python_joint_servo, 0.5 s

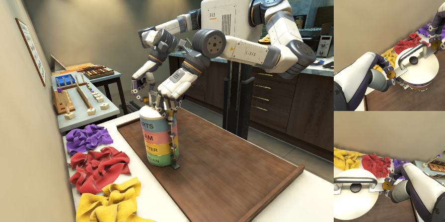R joints 80 9 -86 75 41 -88 107, 663 13 246, 11 16 -98, 81 -59 0, 15, tips 11 32 123, 25 64 126, 6 61 124, -10 43 56, -22 42 51. L joints 56 31 -41 77 56 -70 15, 689 180 247, -6 -20 -98, -96 28 0, 18, tips 16 -31 124, 24 -65 125, 6 -64 124, -10 -43 56, -22 -42 51. Torso joints 800. Base. Camera 1019 556 488, -58 -69 -43, -73 68 -10
right.servo_j([1.393, 0.149, -1.510, 1.318, 0.723, -1.539, 1.873])
right.gripper.move(0.015)
right.move_thumb(0.011, 0.032, 0.123)
right.move_index(0.025, 0.064, 0.126)
right.move_middle(0.006, 0.061, 0.124)
right.move_ring(-0.010, 0.043, 0.056)
right.move_little(-0.022, 0.042, 0.051)
left.servo_j([0.973, 0.544, -0.720, 1.352, 0.982, -1.221, 0.265])
left.gripper.move(0.018)
left.move_thumb(0.016, -0.031, 0.124)
left.move_index(0.024, -0.065, 0.125)
left.move_middle(0.006, -0.064, 0.124)
left.move_ring(-0.010, -0.043, 0.056)
left.move_little(-0.022, -0.042, 0.051)
torso.move(0.800)
base.move(0.000, 0.000, 0.000)

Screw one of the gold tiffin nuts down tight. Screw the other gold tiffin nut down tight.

right.servo_j([1.392, 0.147, -1.509, 1.316, 0.723, -1.540, 1.873])
right.gripper.move(0.001)
right.move_thumb(0.030, 0.066, 0.107)
right.move_index(0.020, 0.042, 0.116)
right.move_middle(0.006, 0.049, 0.119)
left.servo_j([0.974, 0.543, -0.720, 1.350, 0.983, -1.221, 0.264])
left.gripper.move(0.003)
left.move_thumb(0.019, -0.055, 0.115)
left.move_index(0.021, -0.053, 0.121)
left.move_middle(0.005, -0.053, 0.120)
